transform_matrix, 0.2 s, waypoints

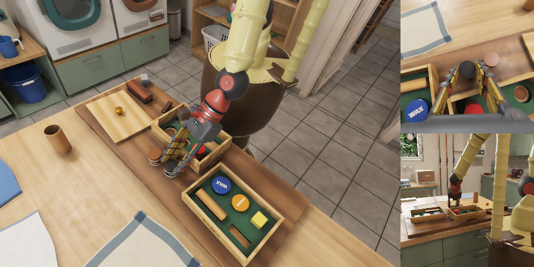R 527 291 950, 58 -1 -82, -1 -100 0, 41. Camera 693 616 1505, -40 -52 -76, -84 53 8
matrix: 0.818 -0.014 0.575 0.527 -0.013 -1.000 -0.006 0.291 0.575 -0.003 -0.818 0.950; gripper: 0.041

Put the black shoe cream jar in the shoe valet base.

matrix: 0.818 -0.013 0.575 0.526 -0.013 -1.000 -0.005 0.291 0.575 -0.003 -0.818 0.986; gripper: 0.031
